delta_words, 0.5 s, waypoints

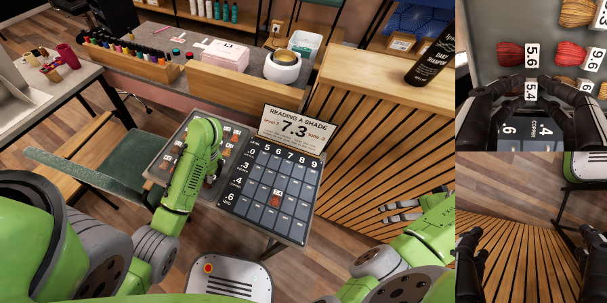R 553 610 158, 0 100 0, -98 0 18, 126, tips 18 -74 147, 18 74 147, -18 74 147, -18 -74 147. L -60 657 329, 0 100 0, 40 0 91, 14, tips 18 15 146, 18 -15 146, -18 -15 146, -18 15 146. Base. Head 10 56. Camera 685, 0 83 55, 100 0 0

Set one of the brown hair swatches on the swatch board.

R right 0 tipaway 0 L right 66 up 36 near 10 tipaway 0 close 14t500497499i500503499m500502499r500498499 B500500500
